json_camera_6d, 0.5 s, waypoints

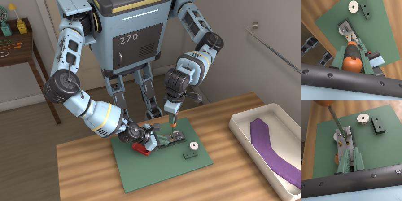R 66 183 1072, 73 27 63, 33 68 -66, 10. L 95 71 983, 1 69 73, -43 66 -62, 31. Base. Camera 942, -1 -70 -72
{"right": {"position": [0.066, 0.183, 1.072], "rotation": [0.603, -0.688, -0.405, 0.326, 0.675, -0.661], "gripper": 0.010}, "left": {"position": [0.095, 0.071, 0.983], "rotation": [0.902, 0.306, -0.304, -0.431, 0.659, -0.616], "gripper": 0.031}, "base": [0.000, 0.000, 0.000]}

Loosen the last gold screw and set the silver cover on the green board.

{"right": {"position": [0.066, 0.183, 1.072], "rotation": [0.603, -0.687, -0.405, 0.325, 0.676, -0.662], "gripper": 0.000}, "left": {"position": [0.097, 0.070, 0.983], "rotation": [-0.072, 0.721, -0.689, -0.997, -0.047, 0.055], "gripper": 0.000}, "base": [0.000, 0.000, 0.000]}
